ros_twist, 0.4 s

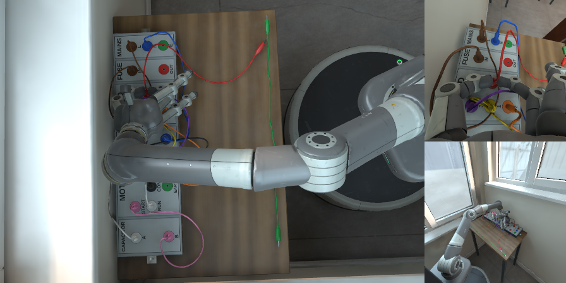R 651 -318 68, -36 -60 -71, -92 37 15, 4, tips 0 -16 158, 30 108 170, 0 11 159, -30 108 170. Base. Camera 614 12 1373, -4 -11 -99, -90 43 -1

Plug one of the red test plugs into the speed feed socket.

twist: {linear: {x: -0.001, y: 0.000, z: 0.001}, angular: {x: 0.00, y: 0.00, z: 0.00}}
gripper: {position: 0.017}
thumb: {thumb_x: 0.000, thumb_y: -0.017, thumb_z: 0.006}
index: {index_x: 0.000, index_y: 0.017, index_z: -0.014}
middle: {middle_x: 0.000, middle_y: 0.026, middle_z: 0.010}
ring: {ring_x: 0.000, ring_y: 0.029, ring_z: -0.025}
cmd_vel: {linear: {x: 0.000, y: 0.000}, angular: {z: 0.000}}
